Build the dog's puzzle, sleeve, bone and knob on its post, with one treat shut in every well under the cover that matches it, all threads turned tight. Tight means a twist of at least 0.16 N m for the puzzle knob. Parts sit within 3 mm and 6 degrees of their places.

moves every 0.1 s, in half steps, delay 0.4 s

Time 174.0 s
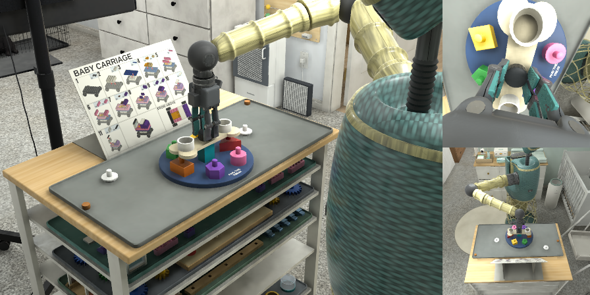C529 R481690629500600501566501425045e595613676

R500502503500414500500
R501502504499400501500e466494494
R503502503499398501500
R501502501500396500500
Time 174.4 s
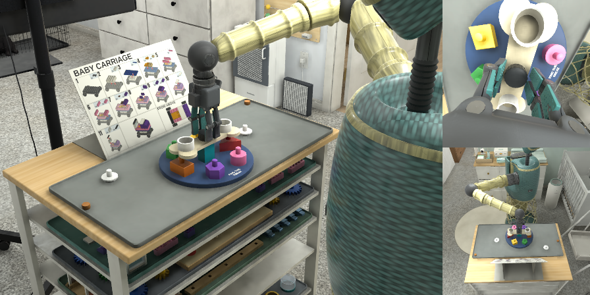C529 R481690628500600501572501430049e595613676

R500502500500396500500
R500502500500396500500e462490493
R501502504500396500500
R501502504500396500500
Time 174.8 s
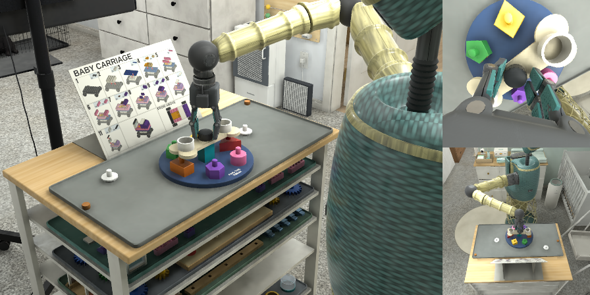C529 R481690629500600500600500497049e596616677

R500502503500398503500
R500502500500396503500
R501502501500396500500e460492494
R500502503500396500500
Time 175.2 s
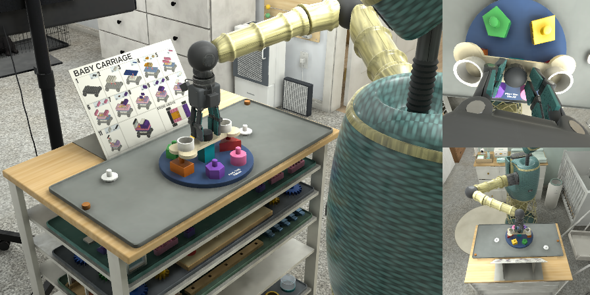C529 R481690629500600501573499568049e595618677

R500502503500398500500
R501502501500398500500
R503502500500396500500
R501502501500396500500e463492494
